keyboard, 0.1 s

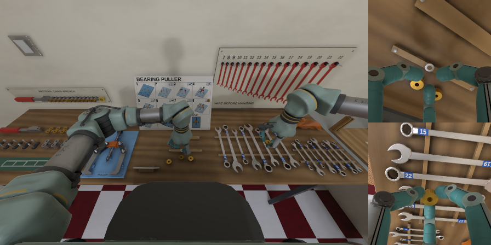R 382 467 318, 0 100 0, 40 0 92, 19, tips 0 -17 146, 15 9 146, -16 9 146. L -12 533 330, 0 100 0, 49 0 87, 21, tips 0 19 133, 16 -9 133, -16 -10 132. Base. Head 0 46. Camera 567, 0 73 69, 100 0 0

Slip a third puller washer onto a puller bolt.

R> x15 L> f5
